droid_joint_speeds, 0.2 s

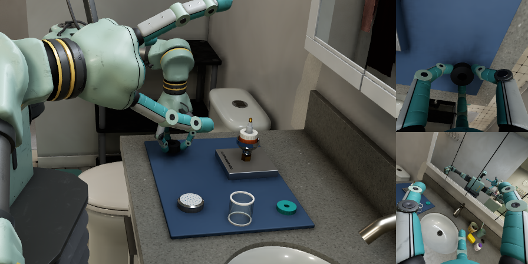R joints 97 51 -34 139 -129 83 -58, 395 -103 487, 71 70 -7, 70 -71 -1, 142, tips 0 -82 147, 71 41 147, -71 41 147. L joints 98 95 -98 108 -126 109 -143, 316 550 40, 0 0 -100, -51 -86 0, 38, tips 0 27 146, 23 -13 147, -23 -13 146. Torso joints 312. Base. Camera 441 -700 675, -4 90 -43, 99 8 6

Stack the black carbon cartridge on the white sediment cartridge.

[-0.01, 0.00, 0.00, 0.00, 0.00, -0.01, 0.00, 0.00, 0.000, 0.000, 0.000, 0.000, 0.000, 0.000, 0.000, 0.000, 0.000, 0.11, -0.38, 0.40, -0.32, -0.21, 0.70, -0.32, 0.84, 0.000, 0.000, 0.000, 0.000, 0.000, 0.000, 0.000, 0.000, 0.000, 0.000, 0.000, 0.000, 0.00]
